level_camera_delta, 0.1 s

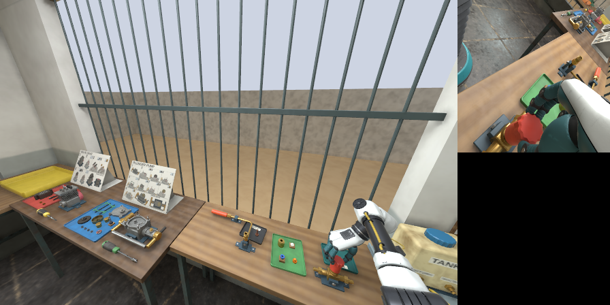R 433 613 420, 0 100 0, -100 0 7, 36, tips 15 20 124, 24 71 125, 6 71 125, -10 40 65, -21 39 59. Base. Camera 735, 0 35 94, 100 0 0

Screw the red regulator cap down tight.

R501500500500502500484t502523495i498488497m500489496r500500497l501500498 B500500500
